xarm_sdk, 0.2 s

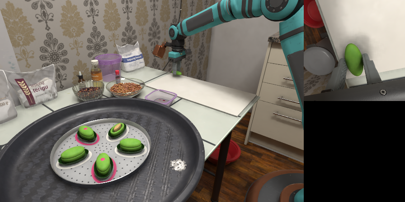R 796 -392 38, 0 0 -100, 20 98 0, 31. Camera 343 678 449, 45 -76 -46, -87 -50 -2
arm.set_servo_cartesian([795.9, -392.3, 37.5, -180.0, 0.0, 168.4])
arm.set_gripper_position(240)

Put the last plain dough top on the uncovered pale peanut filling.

arm.set_servo_cartesian([794.0, -367.6, 79.9, -180.0, 0.0, 165.4])
arm.set_gripper_position(221)
